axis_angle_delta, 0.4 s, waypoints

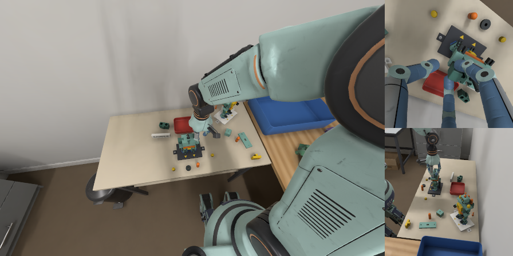R 332 155 177, -1 1 -100, -8 100 1, 26, tips 0 -25 147, 16 9 150, -16 9 150. Base. Camera 43 206 705, 53 -3 -85, -6 -100 0

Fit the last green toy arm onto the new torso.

position: 0.0 0.0 -1.3; gripper: 1.1; thumb: 0.0 0.1 0.0; index: -0.5 0.0 -0.2; middle: 0.5 -0.1 -0.1
